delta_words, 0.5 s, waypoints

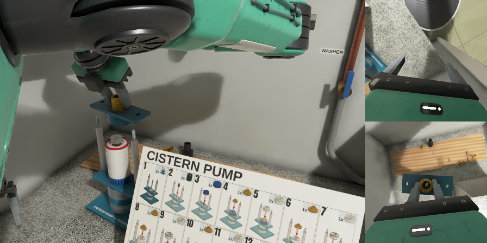R -148 286 658, 19 88 43, 92 -1 -40, 32. L -386 460 441, 0 100 0, -93 0 -36, 110. Base. Camera 1402, 0 46 89, 100 0 0

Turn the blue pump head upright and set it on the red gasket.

R left 12 down 22 near 6 ccw 2 close 10 L right 1 B500500500
